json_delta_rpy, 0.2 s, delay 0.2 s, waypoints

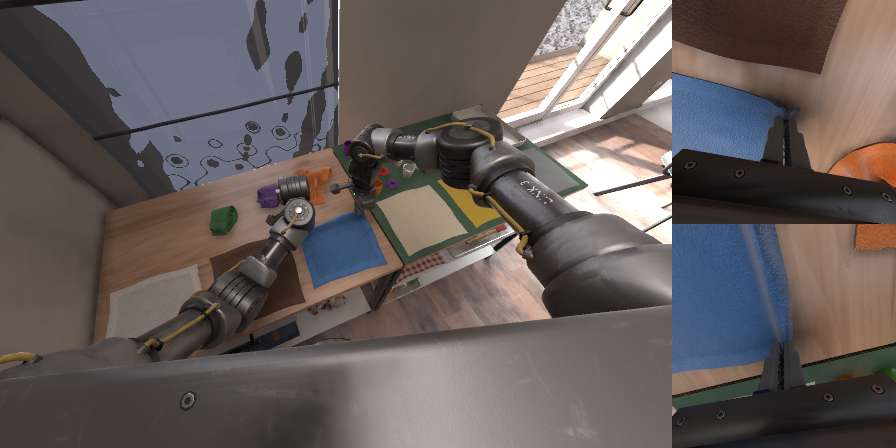R 604 -134 764, 4 1 -100, 96 28 4, 3. L 545 60 763, 4 1 -100, 96 28 4, 4. Base. Head -6 57. Camera 120 -7 1445, 54 -5 -84, -10 -99 0

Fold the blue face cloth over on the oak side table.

{"right": {"position": {"x": -8.3, "y": -5.8, "z": 16.1}, "rotation": {"roll": -0.5, "pitch": 2.1, "yaw": -0.1}, "grip": 0.05}, "left": {"position": {"x": -7.9, "y": -1.3, "z": 11.5}, "rotation": {"roll": -0.7, "pitch": 2.2, "yaw": 0.1}, "grip": 0.05}}
